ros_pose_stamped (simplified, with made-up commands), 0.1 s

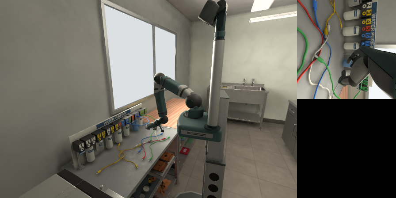R 460 -191 125, 22 -62 -75, 96 29 5, 16, tips 17 25 107, 17 68 108, 7 44 74. Base. Camera -1 1002 768, 36 -90 -25, -93 -37 -4
pose: {position: {x: 0.4602, y: -0.1910, z: 0.1253}, orientation: {x: 0.566, y: 0.745, z: -0.191, w: 0.296}}
gripper: {position: 0.0164}
thumb: {thumb_x: 0.0166, thumb_y: 0.0247, thumb_z: 0.1068}
index: {index_x: 0.0173, index_y: 0.0685, index_z: 0.1079}
middle: {middle_x: 0.0065, middle_y: 0.0436, middle_z: 0.0741}
base: {forward: 0.0000, left: 0.0000, turn_left: 0.000}

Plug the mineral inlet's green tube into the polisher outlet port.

pose: {position: {x: 0.4721, y: -0.1940, z: 0.0945}, orientation: {x: 0.515, y: 0.756, z: -0.221, w: 0.338}}
gripper: {position: 0.0166}
thumb: {thumb_x: 0.0166, thumb_y: 0.0244, thumb_z: 0.1064}
index: {index_x: 0.0173, index_y: 0.0684, index_z: 0.1079}
middle: {middle_x: 0.0066, middle_y: 0.0436, middle_z: 0.0742}
